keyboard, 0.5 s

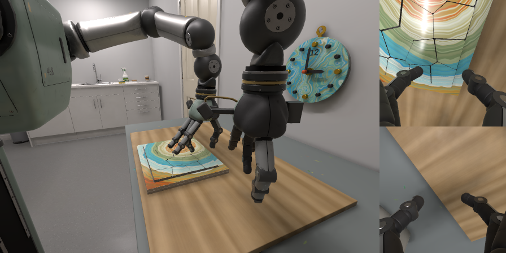R 105 178 255, -1 100 1, 10 -1 99, 54, tips 0 -37 145, 23 101 130, 0 35 147, -23 99 132. L 35 225 492, -6 100 -3, 89 7 46, 57, tips 0 38 145, 23 -98 133, 0 -37 147, -23 -98 133. Base. Camera 305, -1 31 95, 100 2 0

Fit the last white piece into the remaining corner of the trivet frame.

L> a65 r41 w116 i1 q8 l1 z2 index 0 -1 -1 ring 0 0 -1
